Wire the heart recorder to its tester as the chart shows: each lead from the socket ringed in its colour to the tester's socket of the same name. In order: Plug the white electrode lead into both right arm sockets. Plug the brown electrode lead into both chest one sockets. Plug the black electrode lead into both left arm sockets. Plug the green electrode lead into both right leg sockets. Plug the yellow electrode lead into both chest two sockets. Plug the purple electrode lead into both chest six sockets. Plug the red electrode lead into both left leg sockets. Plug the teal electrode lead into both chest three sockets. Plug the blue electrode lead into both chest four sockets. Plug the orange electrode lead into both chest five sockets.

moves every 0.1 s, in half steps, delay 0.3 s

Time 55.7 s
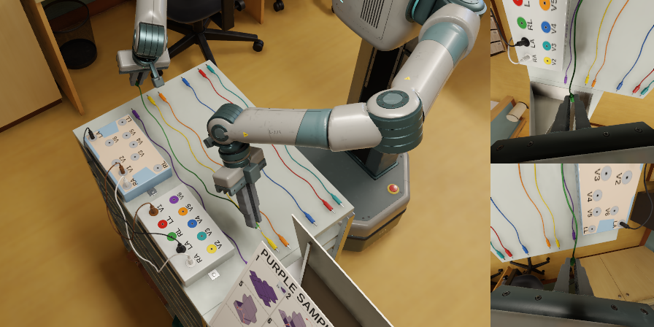C556 R422773498468590531408479467011e452690558 L506773386520590461557522579011e573690397

R506434464459526500500 L470432502512474541500
R505438460459524500500 L464438494512474541500
R504442455457524500500 L459442489512476541500
R500446447457524500500 L454448480512474541500
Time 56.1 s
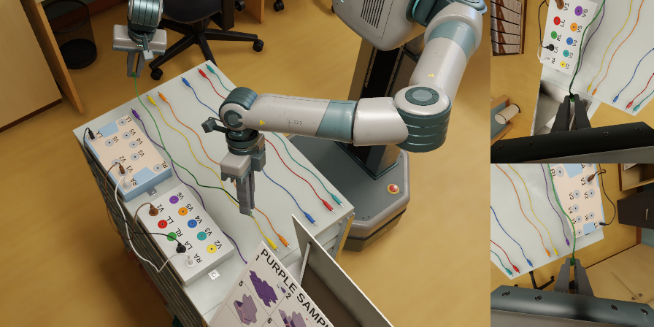C556 R424761493471595512405473488011e451684568 L502760388503595469538528588011e582684394

R499452441457526500500 L446452473512476541500
R495460430457526500500 L436462463512474541500
R493470422457526500500e498508490 L426470453512474541500e501520496
R492482412457524500500 L419482446510474541500e489526498
